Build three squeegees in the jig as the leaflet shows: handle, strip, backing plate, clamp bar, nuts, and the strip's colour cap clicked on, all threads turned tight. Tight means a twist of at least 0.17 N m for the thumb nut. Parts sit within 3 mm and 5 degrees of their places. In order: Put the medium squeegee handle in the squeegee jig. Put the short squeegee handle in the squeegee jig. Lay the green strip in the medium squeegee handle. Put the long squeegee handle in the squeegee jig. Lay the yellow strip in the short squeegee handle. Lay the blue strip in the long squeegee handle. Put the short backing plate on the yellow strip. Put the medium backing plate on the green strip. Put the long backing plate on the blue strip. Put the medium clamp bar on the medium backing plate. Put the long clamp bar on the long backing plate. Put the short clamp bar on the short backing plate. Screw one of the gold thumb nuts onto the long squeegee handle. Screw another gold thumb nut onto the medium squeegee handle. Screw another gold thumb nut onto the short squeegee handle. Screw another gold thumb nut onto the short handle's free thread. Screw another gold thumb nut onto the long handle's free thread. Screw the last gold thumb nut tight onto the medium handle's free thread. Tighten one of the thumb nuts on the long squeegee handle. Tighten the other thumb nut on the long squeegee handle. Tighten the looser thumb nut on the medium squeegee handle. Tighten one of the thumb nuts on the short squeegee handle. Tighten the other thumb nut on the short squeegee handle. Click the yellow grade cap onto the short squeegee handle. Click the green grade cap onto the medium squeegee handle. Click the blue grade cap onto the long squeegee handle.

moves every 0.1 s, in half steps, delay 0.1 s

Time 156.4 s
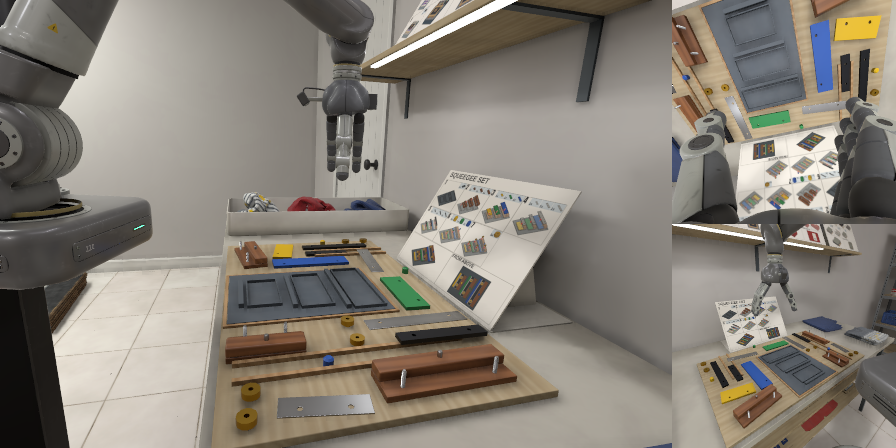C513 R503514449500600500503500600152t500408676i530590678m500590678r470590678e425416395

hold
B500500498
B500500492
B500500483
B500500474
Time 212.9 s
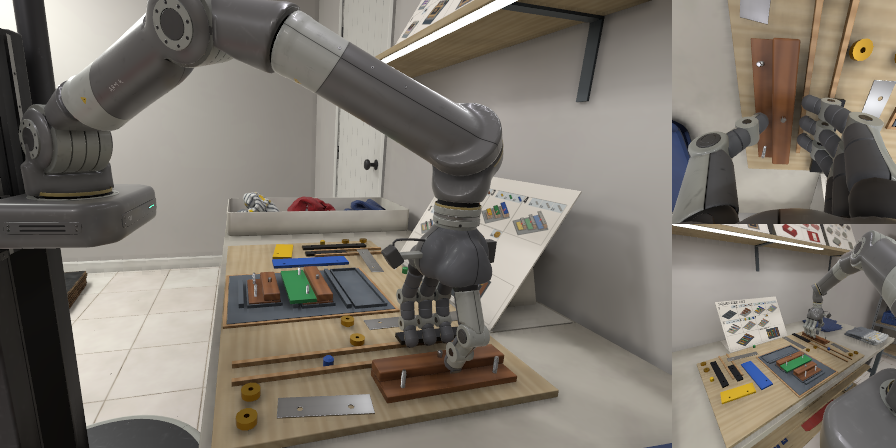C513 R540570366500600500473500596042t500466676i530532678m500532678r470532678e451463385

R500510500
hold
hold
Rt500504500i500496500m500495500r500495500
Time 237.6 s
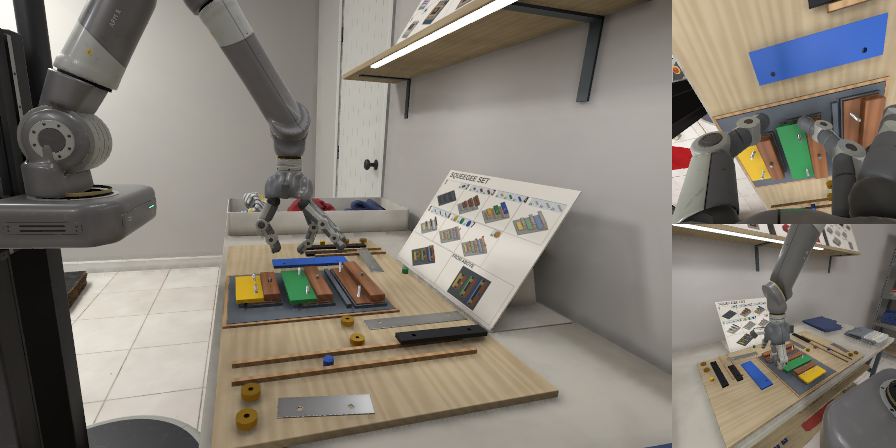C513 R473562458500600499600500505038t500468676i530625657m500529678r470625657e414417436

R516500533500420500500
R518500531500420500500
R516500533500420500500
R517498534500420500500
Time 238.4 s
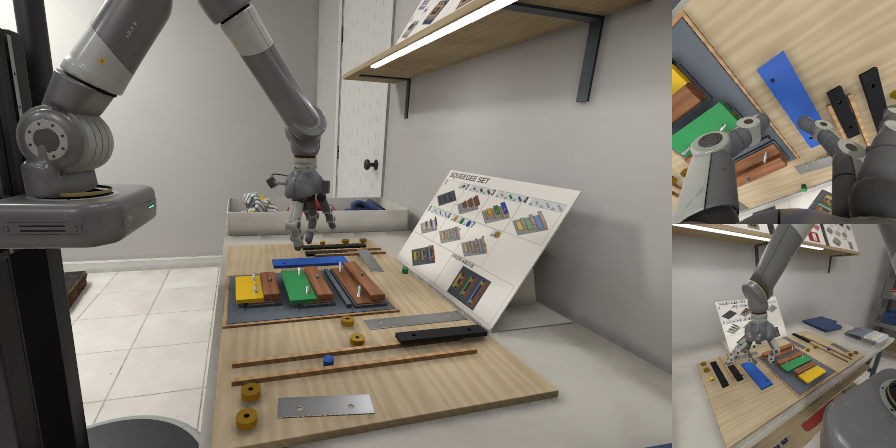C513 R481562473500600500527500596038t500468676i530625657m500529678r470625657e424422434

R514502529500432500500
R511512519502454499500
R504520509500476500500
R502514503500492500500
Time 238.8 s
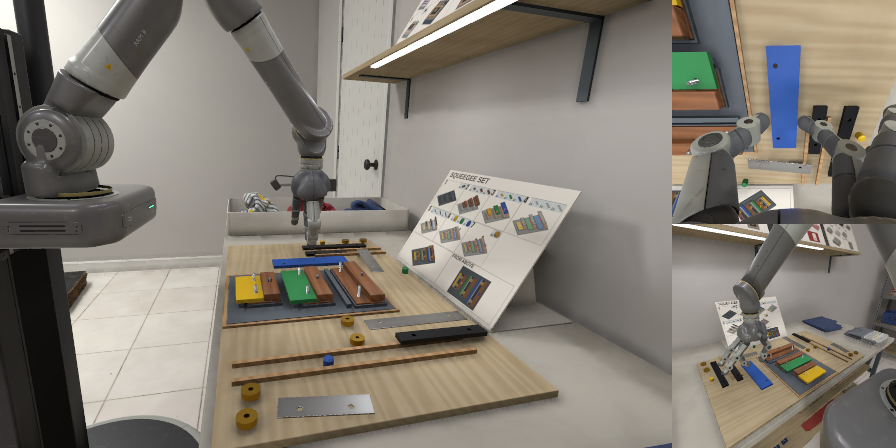C513 R484563479500600500477500597038t500468676i530625657m500529678r470625657e429426433

hold
hold
hold
hold
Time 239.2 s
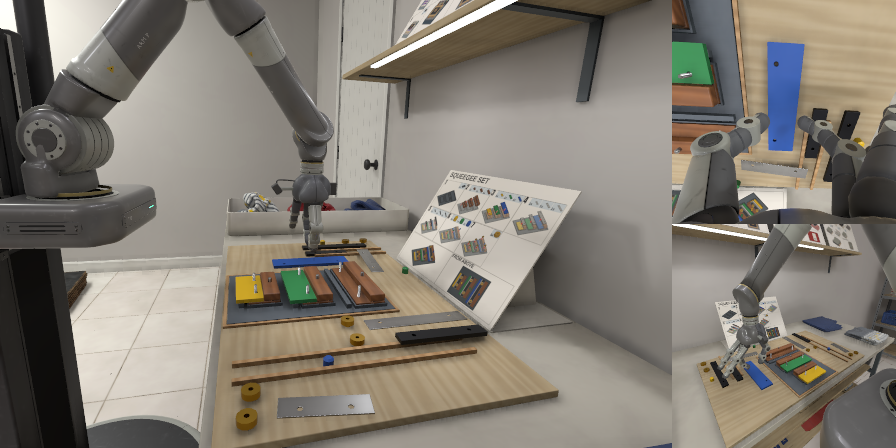C513 R484565480500600500474500596038t500468676i530625657m500529678r470625657e430427433

hold
hold
R500512500
R502526499
R502532499
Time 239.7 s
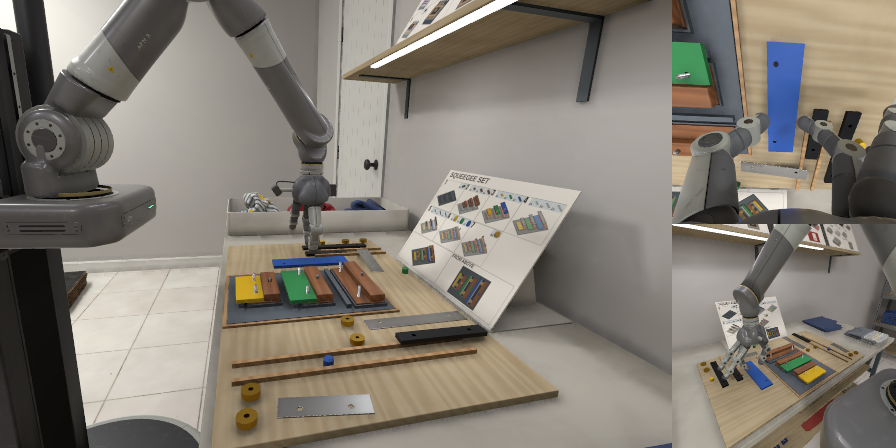C513 R484567480500600500474500597038t500468676i530625657m500529678r470625657e431427433

R502532499
R499526498
R500520500
R500512500
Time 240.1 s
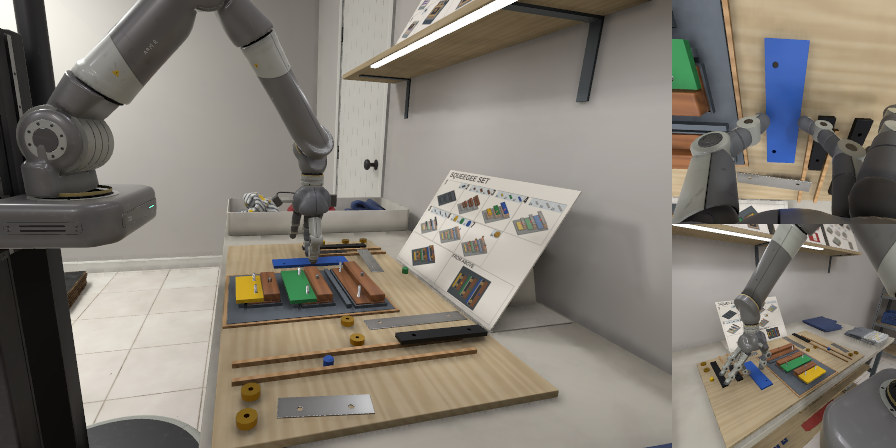C513 R485573479500600500474500597038t500468676i530625657m500529678r470625657e435431435

hold
hold
Rt500504500m500496500
Rt500505500m500495500
Rt500505500m500495500
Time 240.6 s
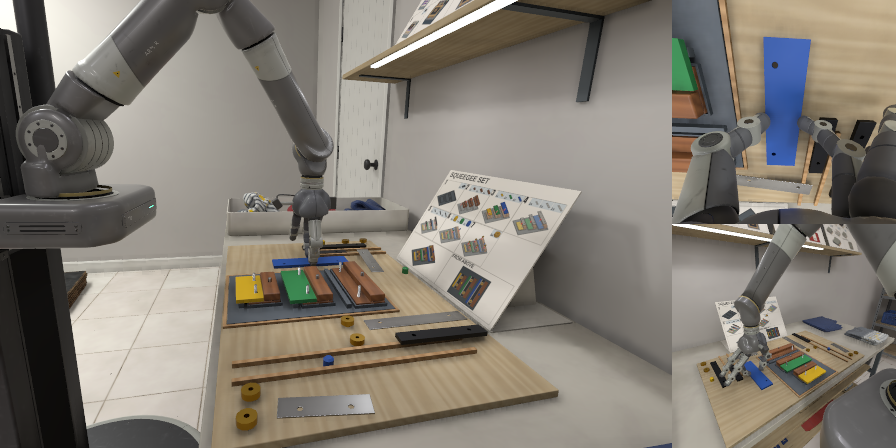C513 R485574479500600500474500597035t500470676i530625657m500528678r470625657e436431435

Rt500505500m500495500
Rt500505500m500495500
Rt500505500m500495500
Rt500501499m500498499
Rt500504499i500498502m500494498r500498502
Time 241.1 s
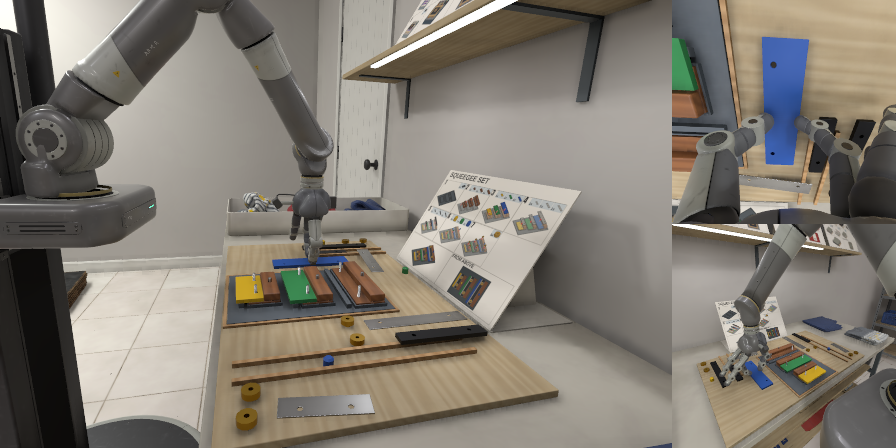C513 R485574479500600500474500597027t500474676i530625657m500524679r470625657e435431435

Rt500507497i500493506m500489496r500495504
Rt500508497m500487495r500493506
Ri500493506r500492506
Ri500492506m500487496r500492506
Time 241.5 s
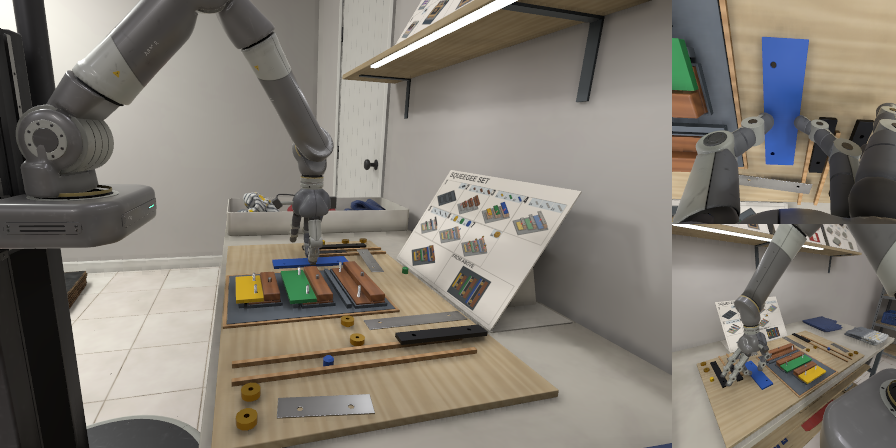C513 R485574479500600500474500597027t500474676i530619662m500524678r470619661e435431435

R500502500i500492506r500492506
Ri500492506r500492505
Ri500492505r500492505
Ri500494504r500492505
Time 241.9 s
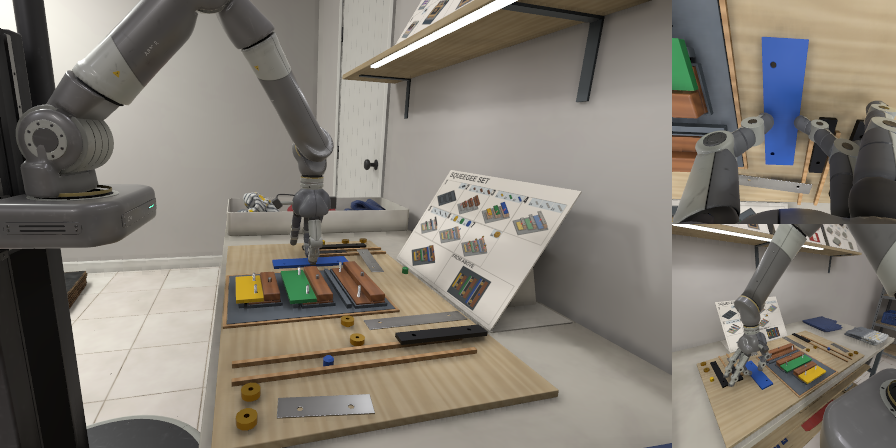C513 R485574479500600500474500597027t500474676i530610669m500524678r470609668e436431435

Ri500498501r500492504
R500500500i500497502r500492504
R500494500r500493504
R500480500
